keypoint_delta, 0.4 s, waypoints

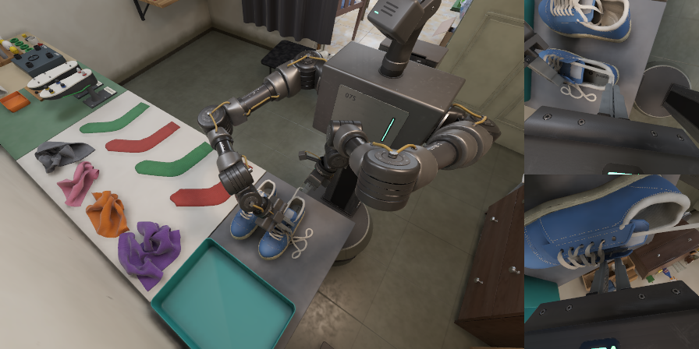R 60 820 335, 64 75 -17, 55 -29 79, 12. L 130 780 461, -35 93 -5, 56 26 79, 0. Base. Camera 920, -4 83 56, 100 4 0

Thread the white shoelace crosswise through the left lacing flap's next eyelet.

R498485498492507509492507509 L500500500503501503498499496 B500500501
